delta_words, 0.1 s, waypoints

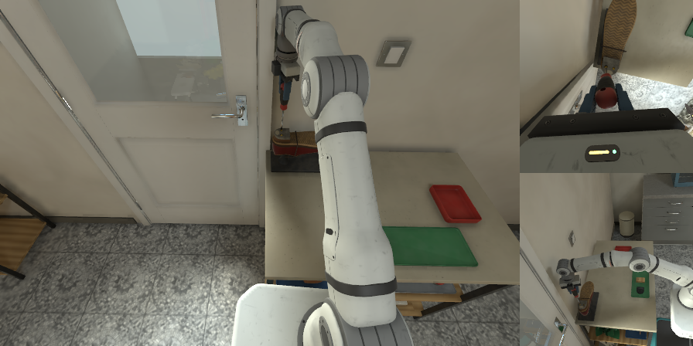R 83 472 749, 0 100 2, 28 2 -96, 33. Base. Head 5 50. Camera 820, 0 77 64, 100 0 0

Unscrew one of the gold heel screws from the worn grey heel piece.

R right 1 down 5 near 1 ccw 52 tipright 2 close 9 B499500500 E500499
